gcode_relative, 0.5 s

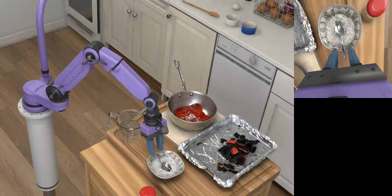R 540 -214 109, 16 -16 -97, -72 -70 0, 34. Camera 561 -1405 1324, -4 78 -63, 99 10 6

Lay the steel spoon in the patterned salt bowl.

G91 G1 X-17.3 Y18.3 Z80.9 A-5.8 B-5.5 C0.8 S33.7
